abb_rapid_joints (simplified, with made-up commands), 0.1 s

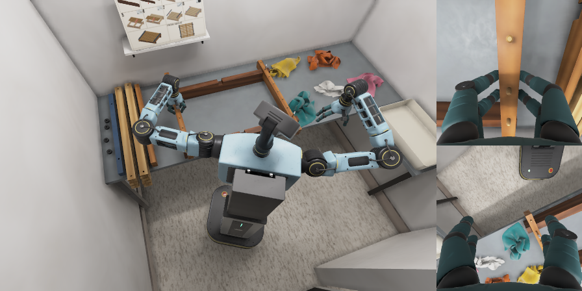R joints 145 80 -117 117 -69 110 128, 363 -349 315, 0 0 -100, 0 100 0, 112, tips 19 -66 131, 19 66 131, -19 66 131, -19 -66 131. L joints 69 95 -67 107 93 -92 -50, 376 476 167, -2 0 -100, -48 88 1, 23, tips 19 20 130, 19 -20 131, -19 -20 131, -19 20 131. Torso joints 681. Base. Camera -385 110 1245, 47 7 -88, 18 -98 2
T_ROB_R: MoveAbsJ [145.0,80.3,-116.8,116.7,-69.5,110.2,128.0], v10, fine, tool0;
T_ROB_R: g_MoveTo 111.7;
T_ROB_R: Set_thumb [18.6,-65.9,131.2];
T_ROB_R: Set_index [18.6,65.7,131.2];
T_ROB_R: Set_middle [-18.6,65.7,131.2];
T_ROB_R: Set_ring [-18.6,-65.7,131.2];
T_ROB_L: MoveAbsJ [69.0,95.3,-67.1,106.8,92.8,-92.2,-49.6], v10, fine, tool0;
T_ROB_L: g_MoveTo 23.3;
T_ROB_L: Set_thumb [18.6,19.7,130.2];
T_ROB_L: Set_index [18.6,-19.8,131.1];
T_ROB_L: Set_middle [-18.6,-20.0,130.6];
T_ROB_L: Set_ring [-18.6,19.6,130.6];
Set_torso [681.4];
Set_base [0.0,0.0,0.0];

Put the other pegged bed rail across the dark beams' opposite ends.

T_ROB_R: MoveAbsJ [145.0,80.4,-116.8,116.8,-69.5,110.3,128.0], v10, fine, tool0;
T_ROB_L: MoveAbsJ [68.1,94.9,-67.7,108.1,92.7,-90.7,-48.1], v100, fine, tool0;
T_ROB_L: g_MoveTo 8.7;
T_ROB_L: Set_thumb [18.6,-1.9,120.7];
T_ROB_L: Set_index [18.6,15.2,112.1];
T_ROB_L: Set_middle [-18.6,12.1,113.6];
T_ROB_L: Set_ring [-18.6,-13.4,112.6];
Set_base [0.1,0.0,0.0];
